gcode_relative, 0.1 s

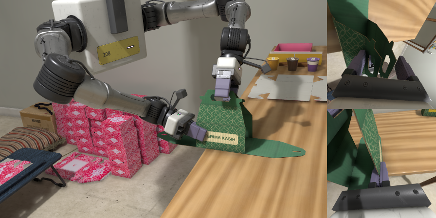R 554 -110 826, 91 23 -34, 29 -95 12, 1. L 610 -62 937, 17 -56 -81, 24 -78 58, 75. Base. Camera 1110 -820 1282, -65 66 -38, 73 67 -10

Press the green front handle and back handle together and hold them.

T1 G91 G1 X0.0 Y0.0 Z0.0 A0.0 B0.0 C0.0 S0.0
T2 G91 G1 X-0.6 Y0.6 Z-2.7 A4.0 B1.0 C0.0 S35.1
